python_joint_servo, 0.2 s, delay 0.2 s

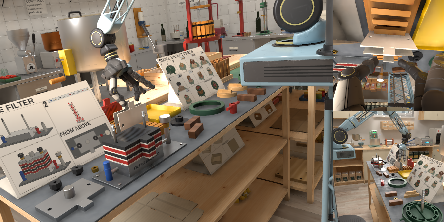R joints -6 49 2 89 4 62 101, 705 105 160, -35 4 -94, -12 -99 0, 53, tips 0 -40 175, 30 121 160, 0 37 178, -30 123 159. Torso joints 659. Base. Camera -110 1036 472, 54 -79 -30, -84 -52 -13
arm.servo_j([-0.103, 0.861, 0.032, 1.545, 0.070, 1.088, 1.771])
arm.gripper.move(0.053)
arm.move_thumb(0.000, -0.040, 0.175)
arm.move_index(0.030, 0.121, 0.160)
arm.move_middle(0.000, 0.037, 0.178)
arm.move_ring(-0.030, 0.123, 0.159)
torso.move(0.659)
base.move(0.000, 0.000, 0.000)

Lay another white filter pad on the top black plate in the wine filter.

arm.servo_j([-0.104, 0.878, 0.031, 1.545, 0.071, 1.069, 1.769])
arm.gripper.move(0.021)
arm.move_thumb(0.000, -0.023, 0.175)
arm.move_index(0.030, 0.125, 0.157)
arm.move_middle(0.000, 0.019, 0.178)
arm.move_ring(-0.030, 0.125, 0.157)
